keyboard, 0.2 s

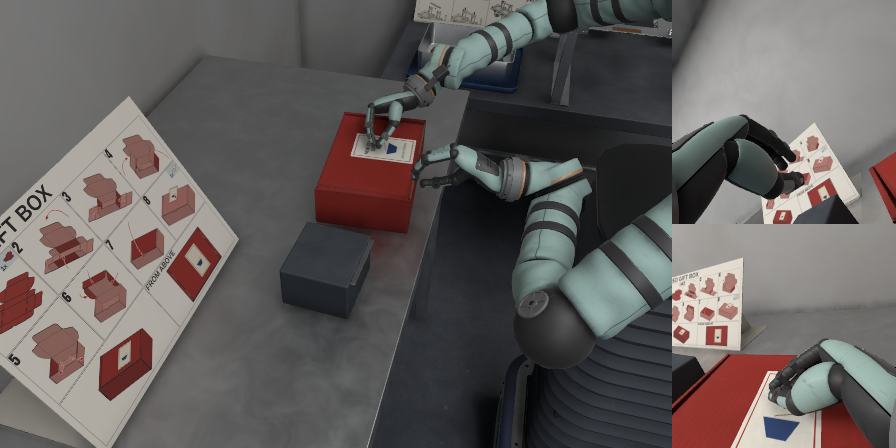R 68 665 970, -24 57 -79, -96 0 29, 0, tips 13 36 103, 18 44 105, 4 36 102. L 126 592 769, -84 53 15, 54 84 3, 13, tips 13 -27 104, 17 -52 106, 3 -52 105. Base. Camera 1556, -1 67 75, 100 1 0

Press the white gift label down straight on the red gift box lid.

R> a13 w4
